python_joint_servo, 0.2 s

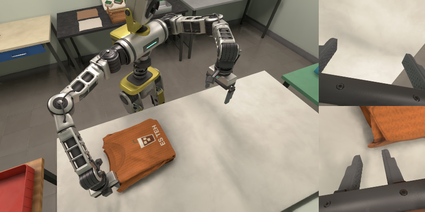R joints 84 81 -114 68 -69 62 -2, 364 -576 86, 5 14 -99, 32 93 15, 34. L joints 106 2 -91 59 102 -97 -50, 513 -14 351, 3 1 -100, -95 30 -3, 110. Torso joints 483. Base. Camera 675 -566 912, -43 46 -78, 76 65 -4
right.servo_j([1.470, 1.421, -1.991, 1.181, -1.202, 1.080, -0.031])
right.gripper.move(0.034)
left.servo_j([1.846, 0.035, -1.596, 1.024, 1.781, -1.695, -0.877])
left.gripper.move(0.110)
torso.move(0.483)
base.move(0.000, 0.000, 0.000)

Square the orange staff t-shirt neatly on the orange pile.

right.servo_j([1.455, 1.419, -1.982, 1.154, -1.178, 1.080, -0.154])
right.gripper.move(0.026)
left.servo_j([1.846, 0.034, -1.596, 1.023, 1.781, -1.695, -0.878])
